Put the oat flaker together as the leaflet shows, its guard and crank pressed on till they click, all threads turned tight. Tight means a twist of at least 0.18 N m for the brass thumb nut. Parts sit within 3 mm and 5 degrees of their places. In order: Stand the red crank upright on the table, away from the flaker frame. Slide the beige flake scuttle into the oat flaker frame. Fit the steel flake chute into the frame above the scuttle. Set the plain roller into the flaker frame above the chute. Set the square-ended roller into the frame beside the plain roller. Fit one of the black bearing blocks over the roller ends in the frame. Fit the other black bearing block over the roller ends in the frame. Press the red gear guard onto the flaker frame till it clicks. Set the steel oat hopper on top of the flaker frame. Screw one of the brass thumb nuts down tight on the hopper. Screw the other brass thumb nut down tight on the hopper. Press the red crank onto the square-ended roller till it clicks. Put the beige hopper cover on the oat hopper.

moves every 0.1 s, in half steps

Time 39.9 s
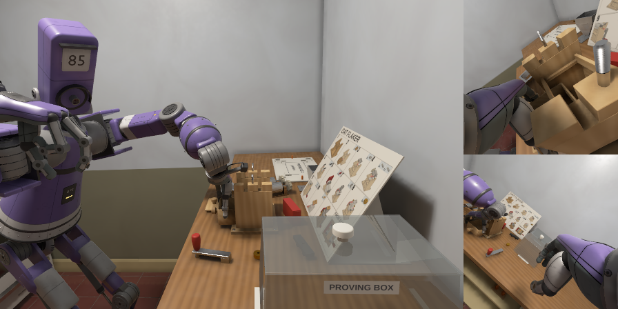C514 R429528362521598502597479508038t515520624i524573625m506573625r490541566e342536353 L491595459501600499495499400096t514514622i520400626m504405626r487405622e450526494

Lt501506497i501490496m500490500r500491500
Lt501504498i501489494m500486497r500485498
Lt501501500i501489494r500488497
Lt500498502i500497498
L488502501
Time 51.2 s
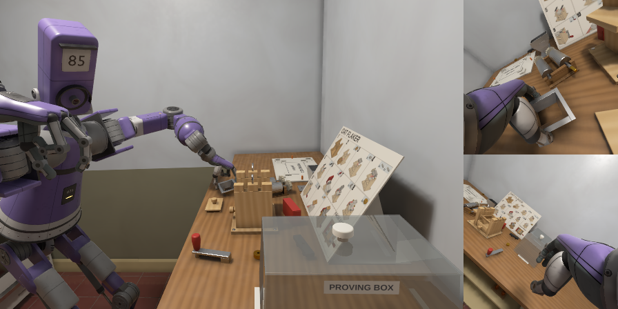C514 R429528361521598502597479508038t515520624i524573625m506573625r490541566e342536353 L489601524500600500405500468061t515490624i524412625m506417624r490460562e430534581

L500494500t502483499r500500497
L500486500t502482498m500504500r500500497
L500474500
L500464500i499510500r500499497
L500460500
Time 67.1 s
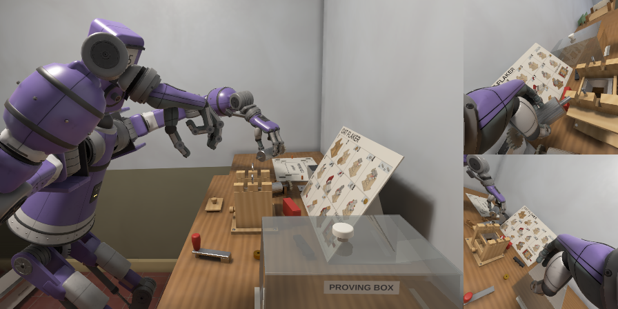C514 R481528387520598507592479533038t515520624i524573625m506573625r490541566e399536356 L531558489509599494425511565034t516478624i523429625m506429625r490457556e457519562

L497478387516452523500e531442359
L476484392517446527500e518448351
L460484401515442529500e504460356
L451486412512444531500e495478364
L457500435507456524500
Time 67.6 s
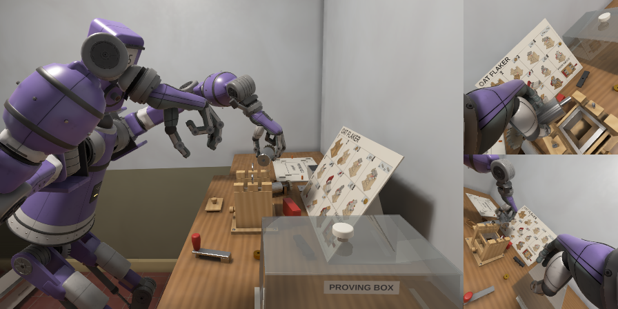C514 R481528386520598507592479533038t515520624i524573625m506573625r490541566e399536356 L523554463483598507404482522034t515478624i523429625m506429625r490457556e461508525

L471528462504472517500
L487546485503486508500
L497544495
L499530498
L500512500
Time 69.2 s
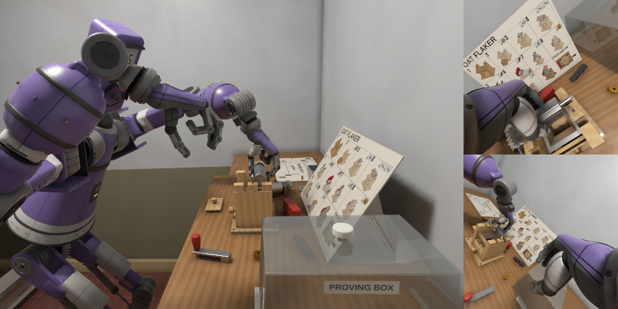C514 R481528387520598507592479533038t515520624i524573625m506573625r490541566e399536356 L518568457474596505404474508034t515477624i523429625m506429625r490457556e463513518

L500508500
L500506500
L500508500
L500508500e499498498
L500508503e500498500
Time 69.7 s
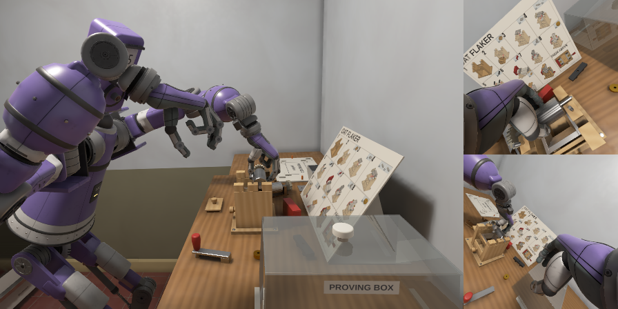C514 R481528387520598507592479533038t515520624i524573625m506573625r490541566e399536356 L518571457474596505404474508034t515477624i523429625m506429625r490457556e463514518

L500506500
L500508500
L499508498
L500504500
hold
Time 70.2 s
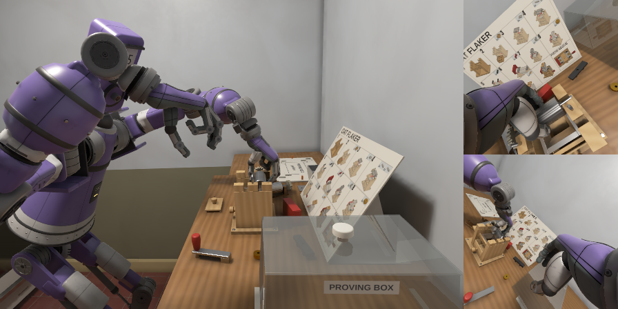C514 R481528387520598507592479533038t515520624i524573625m506573625r490541566e399536356 L518572457474597505404474508034t515477624i523429625m506429625r490457556e463515518

hold
L500504500t501482496i499509498m500509497
Lt501500500i500500501m500501500
Lt500501500i500499500m500499500
Lt500501500i500498500m500498500
Lt500501500i500498500m500498500
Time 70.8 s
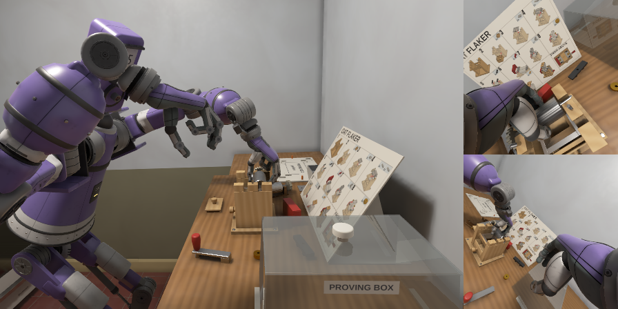C514 R481528387520598507592479533038t515520624i524573625m506573625r490541566e399536356 L518573457474597505404474508039t515481625i523427626m506427625r490457556e463515518

Lt500501500i500497500m500497500
Lt500505500i500496500m500496500r500501504
Lt500503500r500502506
Lr500502507
Lr500501505
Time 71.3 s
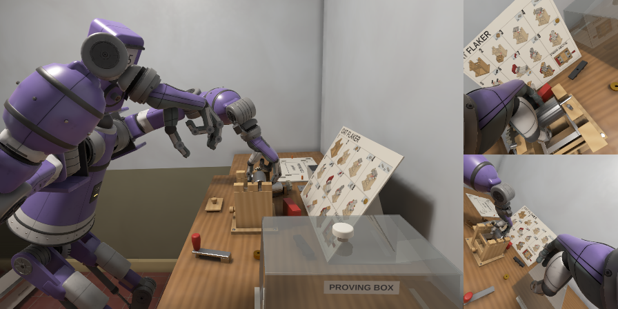C514 R481528387520598507592479533038t515520624i524573625m506573625r490541566e399536356 L518573457474597505404474508046t515484625i523423626m506423626r490460563e463515518

L500492500t500499500r500500504
L503476500
L504460499
L506448498
L506446498
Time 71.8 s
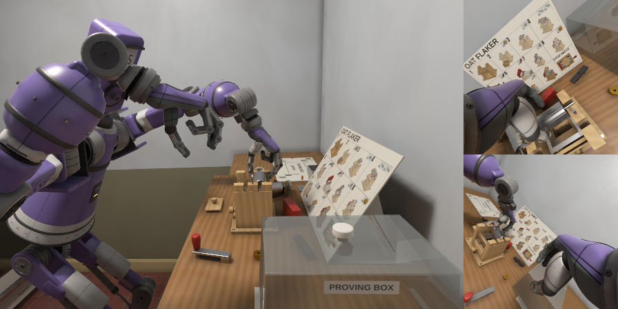C514 R481528387520598507592479533038t515520624i524573625m506573625r490541566e399536356 L519564457474597505404474508045t515483625i523423626m506423626r490459566e462513517

L503450498
L502464499e492482489
L500484500
hold
hold
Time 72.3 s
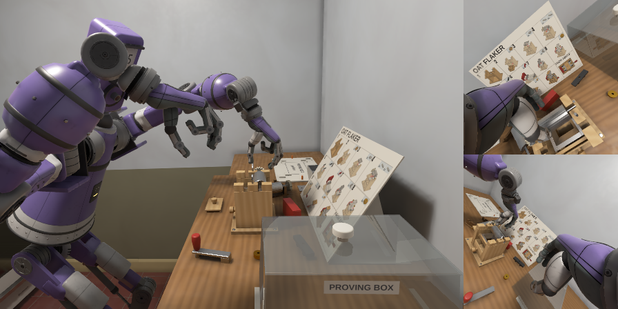C514 R481528387520598507592479533038t515520624i524573625m506573625r490541566e399536356 L520558457474597505404474508045t515483625i523423626m506423626r490459566e461510515

hold
L510504522499510496500t500502500i500498500m500498500
L522508546497524492500t500504500i500497500m500497500
L531504566495542486500
L536500575493554483500
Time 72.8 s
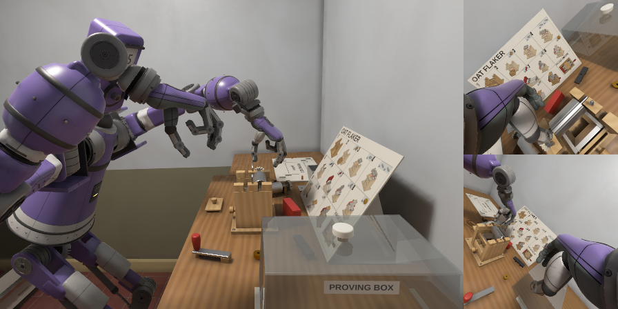C514 R481528387520598507592479533038t515520624i524573625m506573625r490541566e399536356 L525559467484598508406482530051t515486625i523420626m506420626r490459566e462511526

L523512589490558482500e497520624
L510532601489558484500e489534635
L500550608487560485500
L498556602485560486500
L500560588484560487500
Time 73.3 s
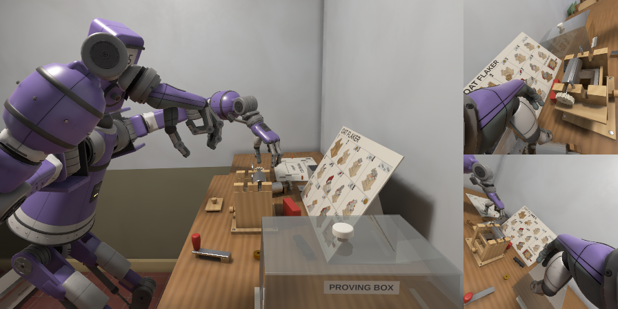C514 R481528387520598507592479534038t515520624i524573625m506573625r490541566e399536356 L528569493502600500434501576052t515487625i523420626m506420626r490459566e459522560

L507560573483560490500
L514558558485552493500
L518556546487544495500
L517548532489532495500
L513538522493524497500
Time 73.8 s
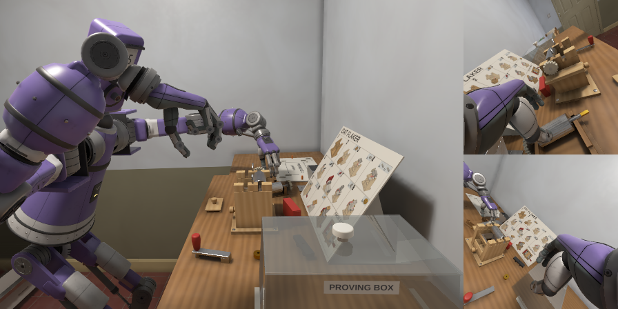C514 R481528387520598507592479533038t515520624i524573625m506573625r490541566e399536356 L532583505505599486469515594052t515487625i523420626m506420626r490459566e458541566

L508520511496514498500
hold
hold
hold
L500518497501500502500
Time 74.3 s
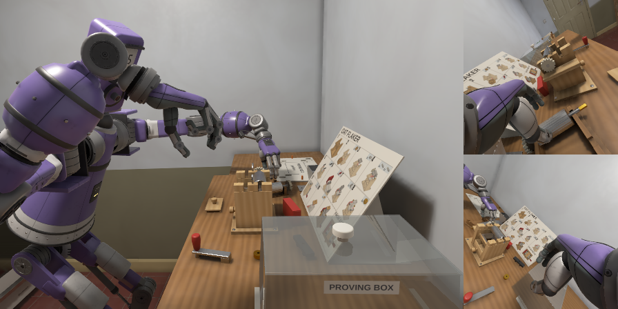C514 R481528387520598507592479533038t515520624i524573625m506573625r490541566e399536356 L532585506505599485473516595052t515487625i523420626m506420626r490459566e459543564

L502536496e504508492
L502548496
L502546496
L500542497
L500528497
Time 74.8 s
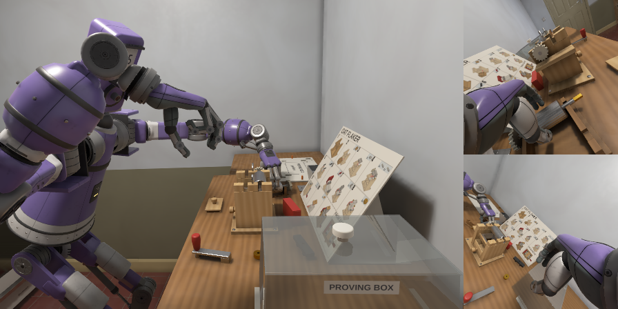C514 R481528387520598507592479533038t515520624i524573625m506573625r490541566e399536356 L532596505504599485473516595052t515487625i523420626m506420626r490459566e459548563

L502514499
L500504500
hold
hold
Lt500496500i500503500m500503500
Lt500494500i500505500m500505500
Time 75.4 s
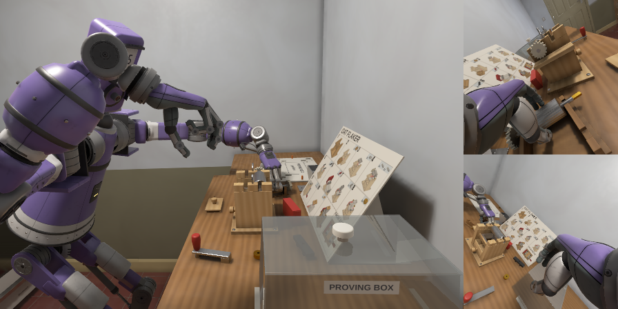C514 R481528387520598507592479533038t515520624i524573625m506573625r490541566e399536356 L533598505504599485473516595048t515485625i523422626m506422626r490459566e459549562

Li500505500m500505500
Lt500495500i500506500m500505500
Lt500495500i500506500m500506500
Li500506500m500506500
Lt500499499i500502499m500501499
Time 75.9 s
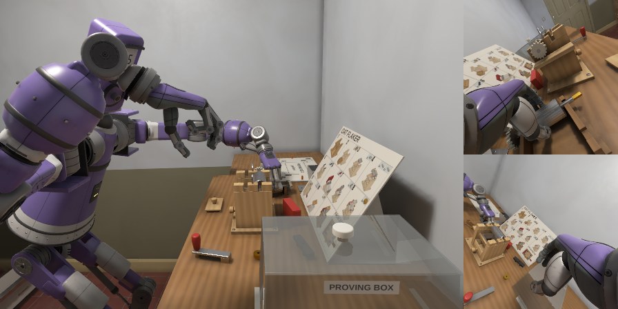C514 R481528387520598507592479533038t515520624i524573625m506573625r490541566e399536356 L533597505504599485473516595037t515481625i524429626m506429626r490459566e459549562

Lt501485497i499507498m500506498r500500499
Lt503471492i499513497m500511496r500500497
Lt504463487i498517495m499516494
Lt504465488i498518495r500500497
Lt504465487i498519494m499518493r500500497
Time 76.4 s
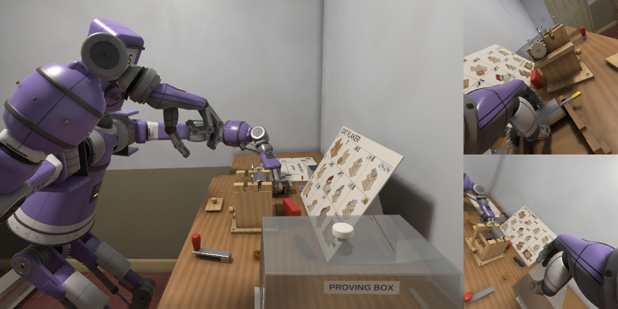C514 R481528387520598507592479533038t515520624i524573625m506573625r490541566e399536356 L533598505504599485473516595034t515478624i523429625m506429625r490459562e459549562

hold
L500490500m500517494r500500497
L500480500
L502464499i498519495r500499497
L502456499
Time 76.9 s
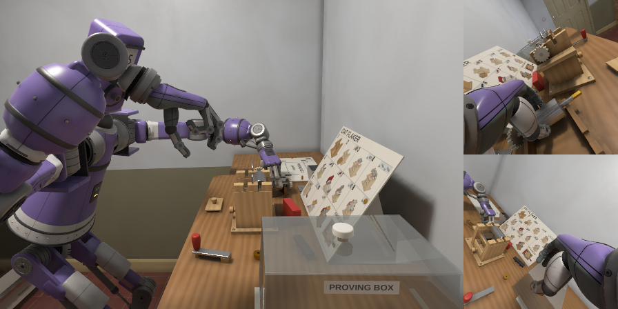C514 R481528387520598507592479533038t515520624i524573625m506573625r490541566e399536356 L533593505504599485473516595034t515478624i524429625m507429625r490459558e459547563

L500454500
L500462500r500499499
L500476500
hold
hold
hold
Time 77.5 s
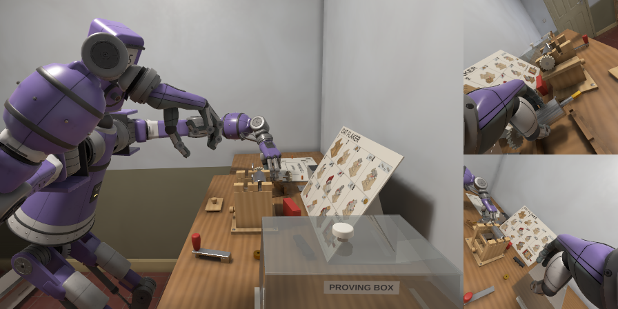C514 R481528387520598507592479533038t515520624i524573625m506573625r490541566e399536356 L533587505504599485473516595034t515478624i524429626m507429625r490457556e459544563

L495472496496490498500e494484519
L491446491492480496500e482470537
L484420487487468492500
L475410481483460490500
L463418479482458488500
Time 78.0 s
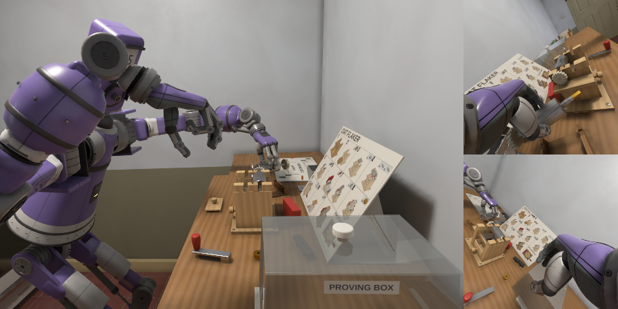C514 R481528387520598507592479533038t515520624i524573625m506573625r490541566e399536356 L530573502513597479454525585034t515478624i524429626m507429625r490457556e453537574

L455436478481458487500
L449450472481458487500
L446460462484464487500
L450470457488468489500e489498512
L452476453489468488500e506514498
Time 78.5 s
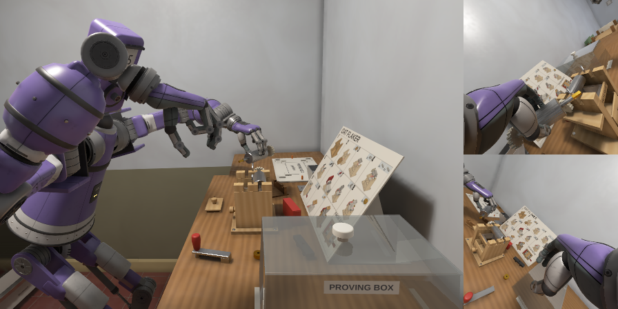C514 R481528387520598507592479533038t515520624i524573625m506573625r490541566e399536356 L518560493533591474432542561034t515478624i524430626m507429625r490457556e444530583

L455468436489462484500e529512475
L458456415488456479500e558500437
Re497498500 L464458396487452475500e581500389
L472468387489448474500e591498351
L480490387490448472500e582498318
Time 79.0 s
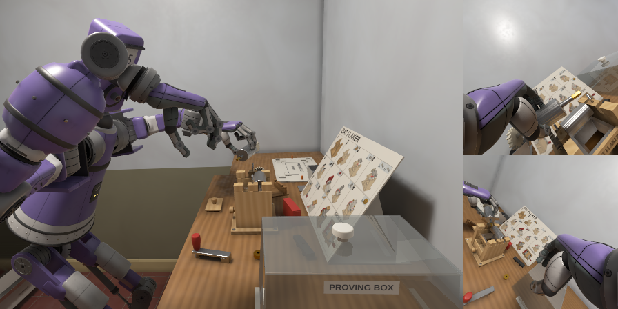C514 R481528387520598507592479533038t515520624i524573625m506573625r490541566e399535356 L509552472558580483424560526034t515478624i524430626m507430625r490457556e459531562

L484510397494450475500e558496308
L489534435499466481500e530510364
L493552476500484490500e511524439
L497558500e504530478
L500540503e501520494
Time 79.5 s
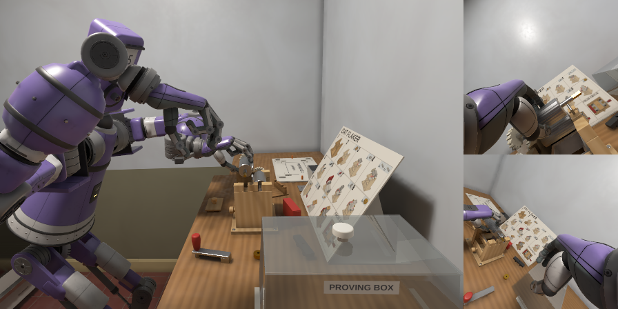C514 R481528387520598507592479534038t515520624i524573625m506573625r490541566e399536356 L507561458571571497429571505034t515479624i524430625m507430625r490457556e467535534

L499524498e500512497
L499508498e500504500
Le500500500
hold
hold
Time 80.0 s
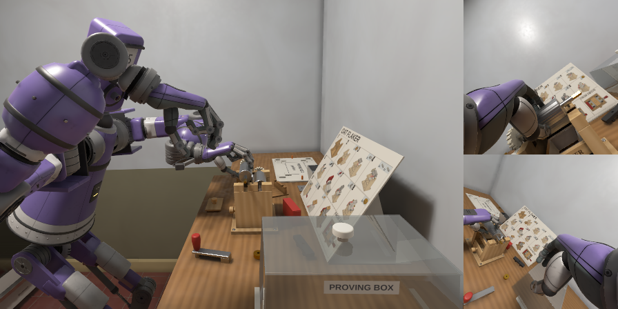C514 R481528387520598507592479533038t515520624i524573625m506573625r490541566e398535356 L507564458570571497429570506034t515479624i524430625m507430625r490457556e467537534

L500502500
L500506500
L501510502503500500500
L500510500
L500510500
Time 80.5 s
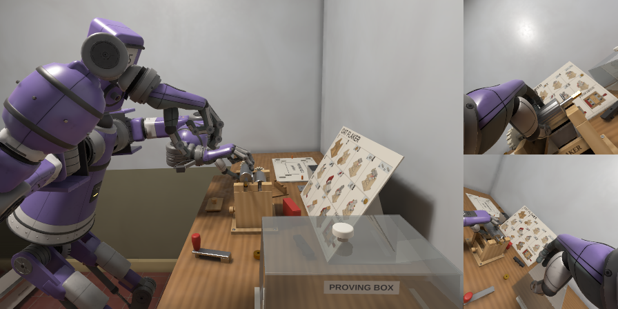C514 R481528387520598507592479533038t515520624i524573625m506573625r490541566e398535356 L507566458570571498429570507034t515479624i524430625m507430625r490457556e467538534

L500508500
L498510501
L498510501
L499510498
L499508498
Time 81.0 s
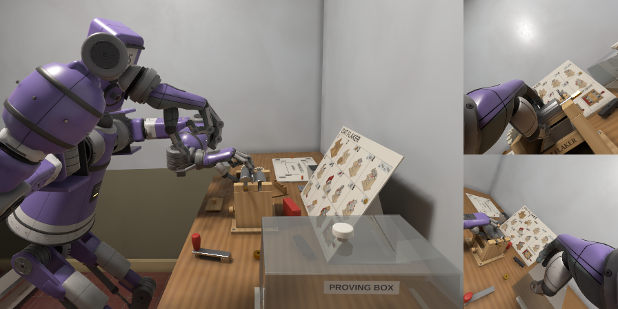C514 R481528387520598507592479533038t515520624i524573625m506573625r490541566e398535356 L507569458570571498429570507034t515479624i524430625m507430625r490457556e467540534

L498510501
L498510501t502464487i498518495r500499499e500498497
L500510500
L499508498
hold
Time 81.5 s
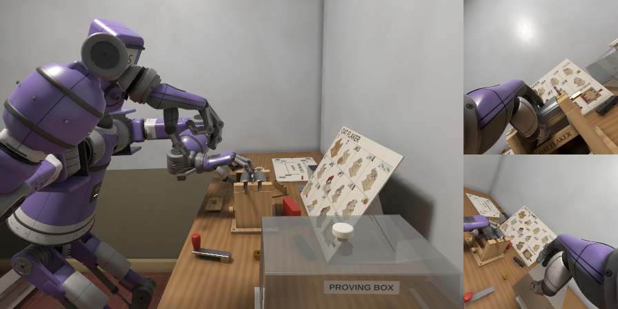C514 R481528387520598507592479533038t515520624i524573625m506573625r490541566e399536356 L507572458570571498429570506034t515479624i524430626m507430625r490456555e468541533

hold
L500502500t502470491i499514496m499513495
Lt501488498i500506499m500505499
Lt500501500i500499500m500499500
Lt500501500m500499500
Lt500501500i499499500m500499500
Lt500502500i500498500m500498500
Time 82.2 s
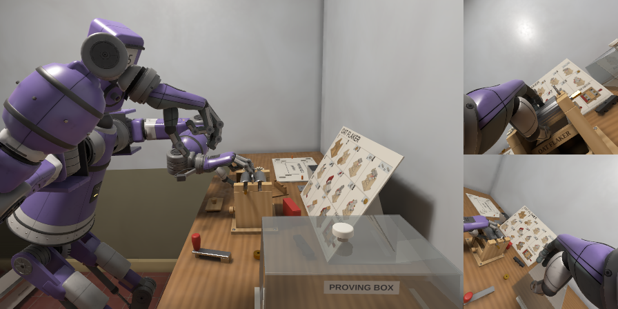C514 R481528387520598507592479533038t515520624i524573625m506573625r490541566e399536356 L507572458570571498429570506039t515481625i524427626m507427626r490456555e468541533

Lt500505500i500495500m500495500r500501501
Li500495500m500494500r500502505
Lt500503500m500498500r500503506
Lt500502500i500499500r500502507
L498500501i500501500r500501505
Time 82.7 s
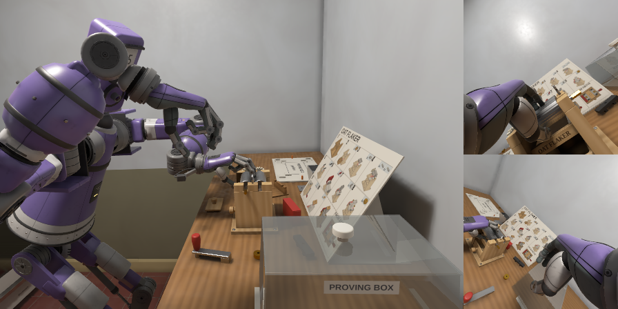C514 R481528387520598507592479533038t515520624i524573625m506573625r490541566e399536356 L507573458570571498429570507045t515482624i524422626m507423626r490460563e468541533

L491492501r500500504
L481480501
L471466501
L467456501t500499500
L471454501e499474496
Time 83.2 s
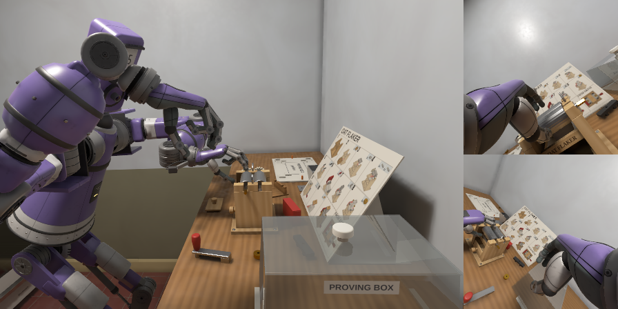C514 R481528387520598507592479533038t515520624i524573625m506573625r490541566e399536356 L500565458570571498429570507046t515484624i524423626m507423626r490460566e468538533

L478460500e499474496
L490476500
hold
hold
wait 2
Rt500497501i499504501m500497498
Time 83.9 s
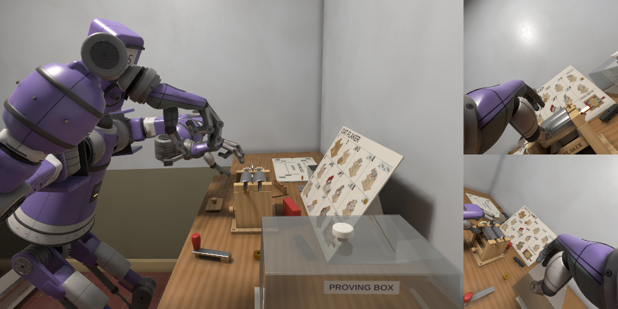C514 R481528387520598507592479533038t515520624i524573625m506573625r490541566e399536356 L498561458570571498429570507045t515483624i524423626m507423626r490460566e467535533

Rt500488502i498514502m499484488
Rt500477501i495525500m499473471
Rt500474498i494526497m500478462
Rt500480497i494517496m501488468
Rm501497483
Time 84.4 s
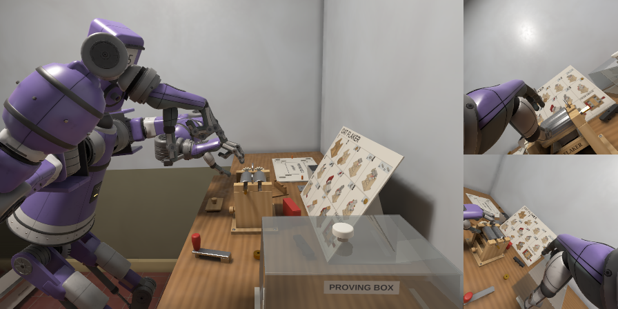C514 R481528387520598507592479533067t515492624i517604624m506544584r490541566e399536356 L499561458570571498429570507045t515483624i524423626m507423626r490460566e467535533

Rm500498493
Rm500500495
hold
hold
R517518507498502501500t501503501i500490502 L499484523500506507500
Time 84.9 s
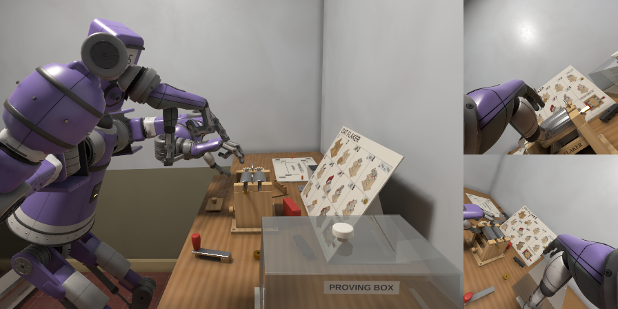C514 R481528387520598507592479533072t515488623i515606623m506543575r490541566e399536356 L499561458570571498429570507045t515483624i524423626m507423626r490460566e467535533

R536536514500504503500t501509501i500484502 L500468549500512517500
R556554524499504506500t500511501i500483501 L501454575501518526500e473468619
R568566528497506507500t500512500i500487500 L500446590503522529500e457462640
R575574530497506507500t500512500i500487500e530510508 L498442599504524527500e437464644
R578580531497508507500t500513500i500488500e557522521 L497442604503522525500e423474637
